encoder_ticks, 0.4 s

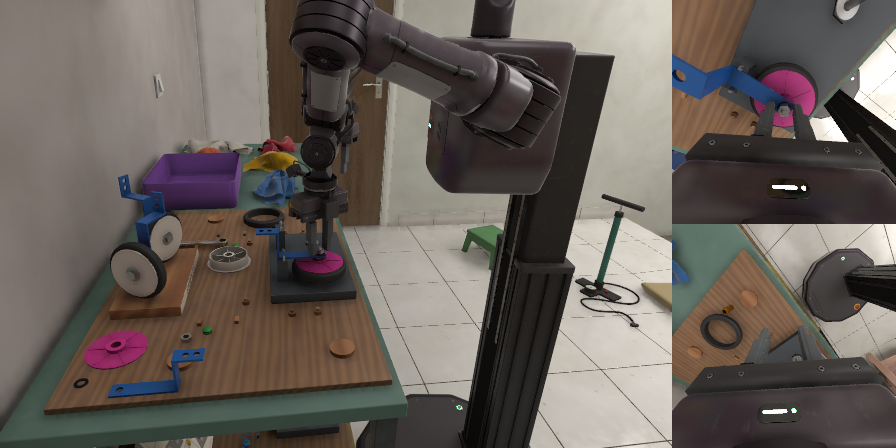R joints 130 69 -123 137 -83 12 92, 335 -262 184, 0 0 -100, -89 45 0, 41. L joints 114 17 -122 119 -58 9 -46, 366 51 103, 0 0 -100, -80 -59 0, 26. Torso joints 764. Base. Camera 343 912 531, -1 -92 -40, -100 0 2
3526,2832,647,3608,1101,2189,3090,41,3343,2246,662,3402,1383,2145,1526,26,764,0,0,2048

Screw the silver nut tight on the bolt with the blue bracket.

3524,2832,646,3608,1103,2186,3090,41,3280,2277,721,3392,1313,2116,2067,26,765,0,0,2048
